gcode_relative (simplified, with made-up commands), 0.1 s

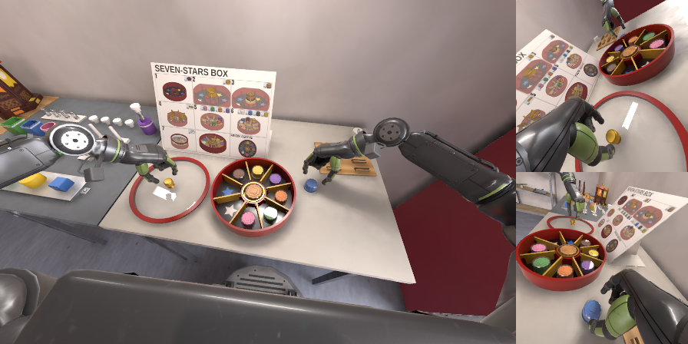R 433 -138 58, -29 18 -94, 51 86 1, 33, tips 15 14 125, 15 80 125, 6 44 74, -9 40 66, -21 39 60. L 376 336 63, 0 -2 -100, -63 77 -1, 26, tips 15 -18 125, 15 -75 126, 6 -43 74, -10 -40 66, -21 -39 59. Base. Camera 95 9 505, 60 7 -80, 11 -99 0

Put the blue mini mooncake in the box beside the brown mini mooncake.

T1 G91 G1 X0.0 Y-0.3 Z-5.9 A0.0 B0.0 C0.0 S33.2
T2 G91 G1 X0.0 Y0.0 Z0.0 A0.0 B0.0 C0.0 S25.4
